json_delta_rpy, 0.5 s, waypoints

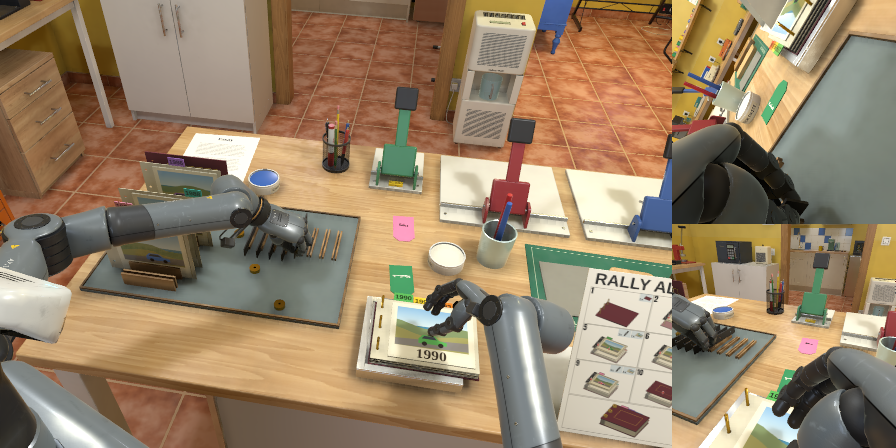R 616 -203 143, -20 55 -82, 91 41 6, 33, tips 16 22 124, 26 71 125, 6 71 124, -13 41 66. L 719 170 42, 35 6 -93, -35 93 -8, 0, tips 16 -41 123, 24 -55 124, 6 -55 125, -13 -41 63. Base. Camera 12 -329 870, 66 37 -65, 50 -86 3

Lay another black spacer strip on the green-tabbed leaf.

{"right": {"position": {"x": 9.8, "y": 41.9, "z": 28.9}, "rotation": {"roll": 3.7, "pitch": -15.2, "yaw": 13.4}, "grip": 0.37, "thumb": {"thumb_x": 0.0, "thumb_y": -2.0, "thumb_z": -0.1}, "index": {"index_x": 0.1, "index_y": 1.3, "index_z": 0.0}, "middle": {"middle_x": 0.0, "middle_y": 1.4, "middle_z": -0.1}, "ring": {"ring_x": -0.1, "ring_y": -0.1, "ring_z": -0.5}}, "left": {"position": {"x": -26.2, "y": -47.4, "z": 54.5}, "rotation": {"roll": -9.5, "pitch": -1.4, "yaw": -2.7}, "thumb": {"thumb_x": 6.0, "thumb_y": -30.0, "thumb_z": -16.0}, "index": {"index_x": -1.1, "index_y": 15.4, "index_z": -6.9}, "middle": {"middle_x": 0.0, "middle_y": 16.0, "middle_z": -9.0}, "ring": {"ring_x": -0.1, "ring_y": -1.0, "ring_z": -5.6}}, "base": {"forward": -0.1, "left": 0.0, "turn_left": 0.0}}
